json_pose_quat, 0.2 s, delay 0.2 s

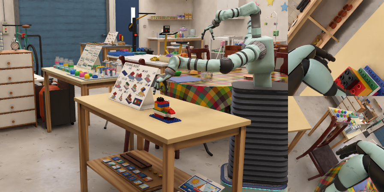R 372 -310 434, 0 0 -100, 91 -42 0, 81, tips 13 -10 103, 18 89 104, 3 90 105. L 614 492 150, 1 -1 -100, -73 -68 0, 54, tips 13 6 104, 13 -85 105, 5 -37 63. Base. Camera 290 2505 563, 20 -96 -21, -98 -21 0
{"right": {"position": [0.372, -0.310, 0.434], "rotation": [0.000, 0.844, 0.537, -0.001], "gripper": 0.081, "thumb": [0.013, -0.010, 0.103], "index": [0.018, 0.089, 0.104], "middle": [0.003, 0.090, 0.105]}, "left": {"position": [0.614, 0.492, 0.150], "rotation": [0.001, 0.917, -0.399, 0.009], "gripper": 0.054, "thumb": [0.013, 0.006, 0.104], "index": [0.013, -0.085, 0.105], "middle": [0.005, -0.037, 0.063]}, "base": [0.000, 0.000, 0.000]}

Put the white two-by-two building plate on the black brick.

{"right": {"position": [0.372, -0.311, 0.434]}, "left": {"position": [0.603, 0.414, 0.147], "rotation": [0.002, 0.900, -0.436, 0.007], "gripper": 0.027, "thumb": [0.013, -0.012, 0.092], "index": [0.013, -0.067, 0.094], "middle": [0.006, -0.036, 0.063]}}
